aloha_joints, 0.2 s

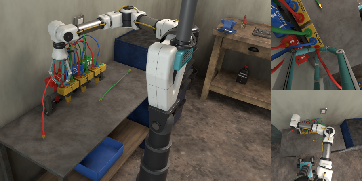R joints 89 24 -96 94 87 -83 -52, 606 -38 180, 1 0 -100, -52 85 -1, 16, tips 0 -13 199, 13 8 199, -13 8 199. Torso joints 440. Base. Camera -289 876 929, 38 -76 -53, -87 -49 8
[1.545, 0.426, -1.677, 1.640, 1.522, -1.456, -0.903, 0.09, 0.000, -0.013, 0.199, 0.013, 0.008, 0.199, -0.013, 0.008, 0.199, 0.440, 0.000, 0.000, 0.000]

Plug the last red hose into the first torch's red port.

[1.540, 0.423, -1.673, 1.638, 1.519, -1.459, -0.789, 0.06, 0.000, -0.009, 0.199, 0.009, 0.006, 0.199, -0.014, 0.008, 0.199, 0.440, 0.000, 0.000, 0.000]
